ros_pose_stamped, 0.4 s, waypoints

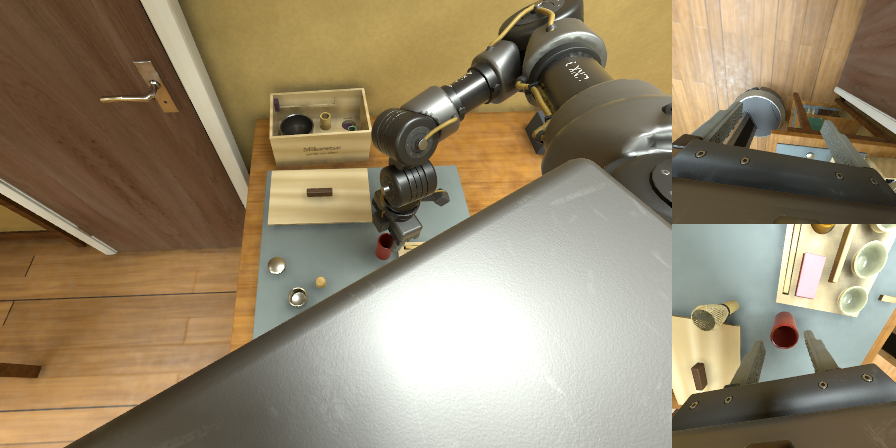R 311 -289 106, 0 0 -100, -100 8 0, 55. L 411 370 318, 0 0 -100, 84 -54 0, 110. Base. Head -30 62. Camera 106 -32 739, 41 -23 -88, -50 -87 0
right_pose: {position: {x: 0.3113, y: -0.2889, z: 0.1061}, orientation: {x: 0.677, y: -0.736, z: -0.002, w: 0.000}}
right_gripper: {position: 0.0550}
left_pose: {position: {x: 0.4114, y: 0.3704, z: 0.3180}, orientation: {x: -0.878, y: -0.479, z: 0.000, w: 0.000}}
left_gripper: {position: 0.1100}
base: {forward: 0.0000, left: 0.0000, turn_left: 0.000}
head: {pan: -0.522, tilt: 1.082}

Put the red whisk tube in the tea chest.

right_pose: {position: {x: 0.3107, y: -0.2882, z: 0.0970}, orientation: {x: 0.677, y: -0.736, z: -0.002, w: 0.000}}
left_pose: {position: {x: 0.4114, y: 0.3706, z: 0.3178}, orientation: {x: -0.878, y: -0.479, z: 0.000, w: 0.000}}
